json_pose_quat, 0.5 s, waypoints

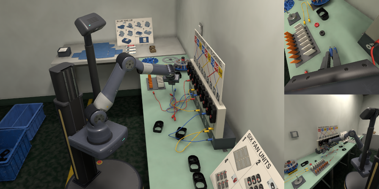R 253 626 78, -20 62 -76, 95 31 0, 11. Base. Camera 1049 -874 956, -51 70 -49, 83 56 -6
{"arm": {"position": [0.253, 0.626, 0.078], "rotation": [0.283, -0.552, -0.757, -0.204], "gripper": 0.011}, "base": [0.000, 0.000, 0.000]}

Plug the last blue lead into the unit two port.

{"arm": {"position": [0.311, 0.592, 0.133], "rotation": [0.216, -0.738, -0.575, -0.279], "gripper": 0.000}}
